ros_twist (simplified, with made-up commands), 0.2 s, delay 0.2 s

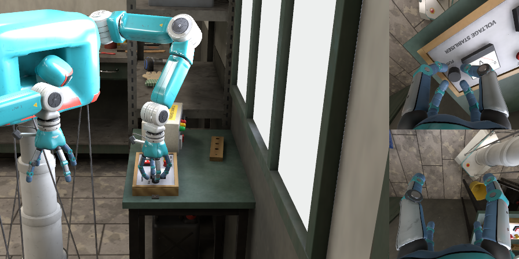R 321 -152 178, 0 0 -100, 0 100 0, 126, tips 0 -73 123, 72 0 123, 0 72 123, -72 0 123. L 374 201 58, 0 0 -100, -84 54 0, 36, tips 0 25 123, 25 0 123, 0 -25 123, -25 0 123. Base. Camera 1472 -914 815, -60 72 -35, 76 65 3

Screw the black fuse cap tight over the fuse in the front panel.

right_twist: {linear: {x: 0.000, y: 0.000, z: 0.000}, angular: {x: 0.00, y: 0.00, z: 0.00}}
right_gripper: {position: 0.126}
right_thumb: {thumb_x: 0.000, thumb_y: 0.000, thumb_z: 0.000}
right_index: {index_x: 0.000, index_y: 0.000, index_z: 0.000}
right_middle: {middle_x: 0.000, middle_y: 0.000, middle_z: 0.000}
right_ring: {ring_x: 0.000, ring_y: 0.000, ring_z: 0.000}
left_twist: {linear: {x: 0.000, y: -0.004, z: -0.002}, angular: {x: -0.01, y: 0.01, z: 2.21}}
left_gripper: {position: 0.036}
left_thumb: {thumb_x: 0.000, thumb_y: 0.000, thumb_z: 0.000}
left_index: {index_x: 0.000, index_y: 0.000, index_z: 0.000}
left_middle: {middle_x: 0.000, middle_y: 0.000, middle_z: 0.000}
left_ring: {ring_x: 0.000, ring_y: 0.000, ring_z: 0.000}
cmd_vel: {linear: {x: 0.000, y: 0.000}, angular: {z: 0.00}}
